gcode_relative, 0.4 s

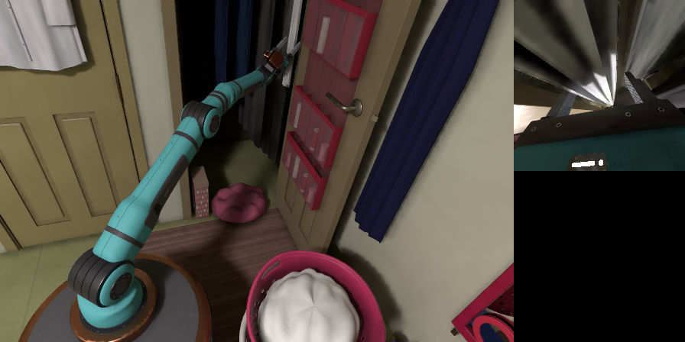R 888 -908 1047, 24 -72 65, 95 32 0, 87. Camera -526 -196 1467, 72 -30 -62, -32 -94 8

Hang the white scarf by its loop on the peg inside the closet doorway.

G91 G1 X-0.4 Y0.0 Z0.5 A0.2 B-0.3 C0.0 S110.0
